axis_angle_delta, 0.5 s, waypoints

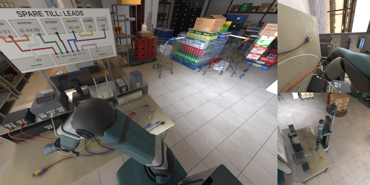R 449 483 132, 69 11 -71, -6 99 10, 1, tips 15 33 124, 16 58 125, 6 40 69. Base. Head -28 42. Camera 14 134 766, 66 -35 -67, -47 -88 0

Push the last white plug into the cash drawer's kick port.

position: 5.3 9.1 -3.8; rotation: -0.44 -0.59 0.67 4.6; gripper: 0.0; thumb: 0.1 1.0 -0.3; index: 0.2 -1.0 -0.4; middle: 0.0 0.0 0.0
